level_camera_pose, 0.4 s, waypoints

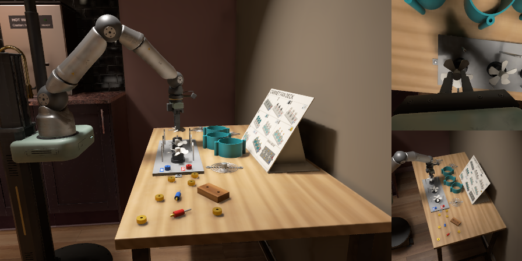R -96 277 1285, 0 100 0, 27 0 -96, 19. Camera 374, 0 23 97, 100 2 0
R476569571500600500527500404019

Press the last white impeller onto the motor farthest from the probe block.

R476572568500600500527500404000
